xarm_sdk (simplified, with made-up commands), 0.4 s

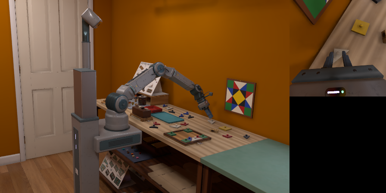R 772 -107 46, 31 -47 -83, -83 -55 0, 28. Base. Camera -696 -1499 604, 53 82 -21, 85 -53 2
arm.set_servo_cartesian([772.4, -107.2, 46.5, 179.9, -34.3, -56.3])
arm.set_gripper_position(219)
base.move(0.0, 0.0, 0.0)

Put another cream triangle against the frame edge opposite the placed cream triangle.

arm.set_servo_cartesian([776.8, -116.3, 29.4, 179.9, -34.3, -56.3])
base.move(0.2, 0.0, 0.0)
